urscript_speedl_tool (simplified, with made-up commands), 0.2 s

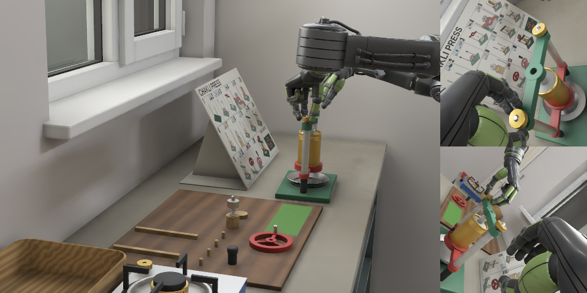R 304 380 2002, -44 80 -41, -36 -58 -73, 30, tips 15 25 124, 21 69 125, 4 70 125, -12 70 122, -28 72 109. L 225 370 1732, -2 100 -1, 42 0 -91, 28, tips 15 -25 124, 24 -68 126, 6 -68 125, -10 -42 58, -22 -40 52. Base. Camera 588, 1 25 97, 100 -2 0

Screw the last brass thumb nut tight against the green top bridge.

right: speedl(in_tool([0.000, 0.000, 0.000, 0.00, 0.00, 0.00]), a=5)
right: rq_move(174)
right: set_thumb([0.000, 0.000, 0.000])
right: set_index([0.000, 0.000, 0.000])
right: set_middle([0.000, 0.000, 0.000])
right: set_ring([0.000, 0.000, 0.000])
right: set_little([0.000, 0.000, 0.000])
left: speedl(in_tool([-0.002, 0.000, 0.000, -0.01, 0.04, -1.86]), a=5)
left: rq_move(180)
left: set_thumb([0.000, 0.000, 0.000])
left: set_index([0.000, 0.000, 0.000])
left: set_middle([0.005, 0.001, 0.000])
left: set_ring([0.000, -0.002, -0.005])
left: set_little([0.000, 0.001, 0.013])
set_base([0.000, 0.000, 0.00])
